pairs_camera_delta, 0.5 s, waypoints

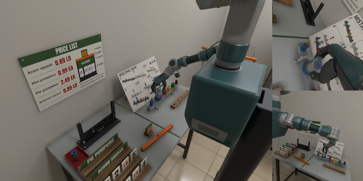R 165 5 1242, 1 83 56, -98 11 -14, 41, tips 15 18 124, 24 73 126, 6 74 125, -10 41 57, -21 41 52. Base. Camera 833, 0 -82 -57

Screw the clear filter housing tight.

position x=+2 y=+1 z=+0 rotation rx=+0.6 ry=+23.3 rz=+15.7 grip=-15 thumb thumb_x=+2 thumb_y=+24 thumb_z=-6 index index_x=-2 index_y=-11 index_z=-3 middle middle_x=+0 middle_y=-13 middle_z=-4 ring ring_x=+0 ring_y=+1 ring_z=-1 little little_x=+0 little_y=+1 little_z=-1 | base forward=+0 left=+0 turn_left=+0.0
